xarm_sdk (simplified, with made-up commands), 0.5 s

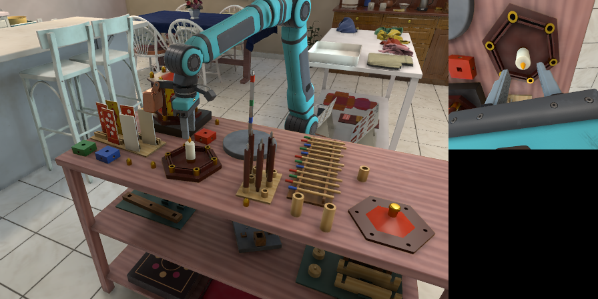R 765 -262 890, 0 0 -100, 99 15 0, 46. Camera 1522 172 1336, -79 -33 -51, -38 93 0
arm.set_servo_cartesian([764.9, -261.8, 889.7, 179.9, -0.1, 98.6])
arm.set_gripper_position(357)

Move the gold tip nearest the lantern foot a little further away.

arm.set_servo_cartesian([799.8, -323.2, 888.1, 179.9, -0.3, 113.7])
arm.set_gripper_position(280)
